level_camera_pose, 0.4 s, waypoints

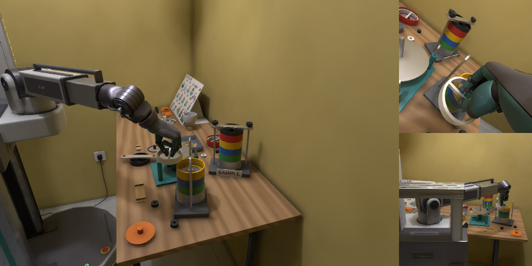R -104 394 723, -1 100 1, 97 0 26, 2, tips 16 40 121, 24 59 122, 6 55 122, -8 28 64, -17 31 57. Base. Camera 1376, 0 40 91, 100 0 0
R474599431499600501597500526002t500500500i500500500m500500500r500500500l500500500 B500500500

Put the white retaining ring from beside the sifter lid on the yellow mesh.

R491601428500600500600500505000t501513495i499495498m499493497r500500498l501500501
